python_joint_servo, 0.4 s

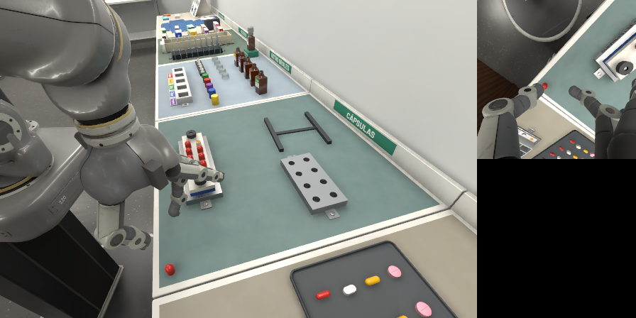R joints 97 47 103 133 -73 82 -49, 394 -95 91, 0 1 -100, 52 86 1, 44, tips 0 -35 176, 30 124 157, 0 33 178, -30 125 157. Torso joints 665. Base. Camera 560 -308 407, -9 75 -65, 100 6 -6
arm.servo_j([1.700, 0.820, 1.793, 2.324, -1.266, 1.437, -0.864])
arm.gripper.move(0.044)
arm.move_thumb(0.000, -0.035, 0.176)
arm.move_index(0.030, 0.124, 0.157)
arm.move_middle(0.000, 0.033, 0.178)
arm.move_ring(-0.030, 0.125, 0.157)
torso.move(0.665)
base.move(0.000, 0.000, 0.000)

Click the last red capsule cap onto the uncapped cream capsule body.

arm.servo_j([1.675, 0.855, 1.640, 2.304, -1.347, 1.366, -0.969])
arm.gripper.move(0.045)
